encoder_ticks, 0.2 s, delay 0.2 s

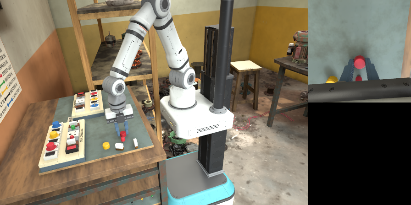R joints -28 19 122 0 39 120, 435 202 32, -1 -1 -100, -100 2 1, 26. Torso joints 434. Base. Camera 485 962 566, -23 -85 -47, -95 30 -7
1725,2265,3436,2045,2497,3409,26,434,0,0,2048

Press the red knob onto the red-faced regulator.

1832,2181,3427,2044,2589,3303,17,434,0,0,2048
